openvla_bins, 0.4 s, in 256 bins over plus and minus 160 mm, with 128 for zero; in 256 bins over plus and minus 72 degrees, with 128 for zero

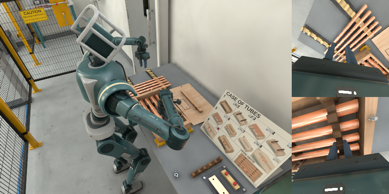R 122 144 1124, 8 75 66, 42 58 -70, 19. L -20 -253 1435, 8 74 67, 79 36 -49, 32. Base. Camera 941, -8 -75 -66

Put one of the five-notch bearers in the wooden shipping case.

128 137 136 128 128 128 71 128 128 128 128 128 128 75 128 128 128
